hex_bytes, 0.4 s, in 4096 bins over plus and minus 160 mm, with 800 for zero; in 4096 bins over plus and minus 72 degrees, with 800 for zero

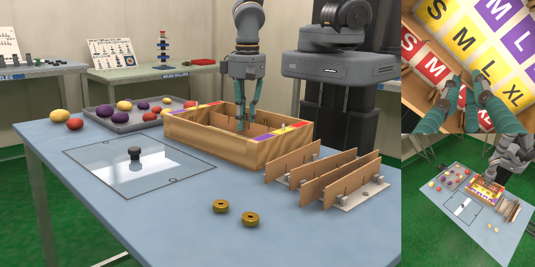R 124 293 953, 0 100 0, -74 0 -68, 22. Base. Camera 336, 0 32 95, 100 0 0

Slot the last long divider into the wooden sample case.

80B7FD709800800800D45800800800
